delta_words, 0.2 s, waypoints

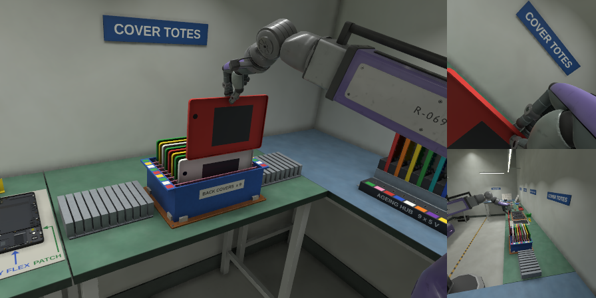R 36 189 818, -3 95 30, -52 -27 81, 0, tips 15 40 121, 23 53 121, 6 53 122, -8 29 64, -17 31 56. Base. Camera 539, 3 38 92, 100 -9 0

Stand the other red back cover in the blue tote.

R left 2 near 4 ccw 1t501515494i499493498m499493496r500500498l500499502 B500500500
